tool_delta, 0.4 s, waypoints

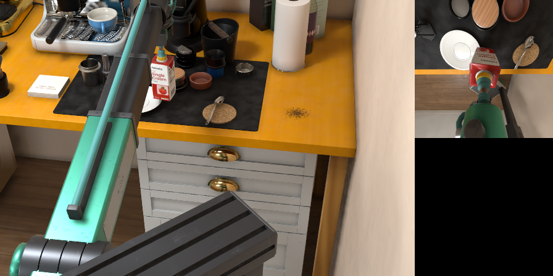R -139 864 1486, 0 100 0, 100 0 7, 0. Camera 1043, -1 61 79, 100 1 0

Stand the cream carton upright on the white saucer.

R519424521501500500500
